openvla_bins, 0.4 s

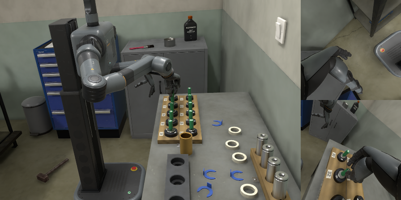R 113 -39 1468, 13 88 45, 45 -46 76, 17, tips 17 28 123, 25 62 124, 6 61 125, -14 43 57. L -49 -66 1972, -55 69 47, -83 -51 -23, 96, tips 17 13 122, 29 -106 123, 6 -107 125, -18 -107 121. Base. Camera 1543, -8 -90 -42

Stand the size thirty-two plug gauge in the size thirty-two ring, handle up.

142 64 145 126 125 131 105 128 123 128 128 135 128 128 135 128 128 126 134 128 128 128 128 128 128 255 128 128 128 128 128 128 128 128 128 128 128 128 128 128 128
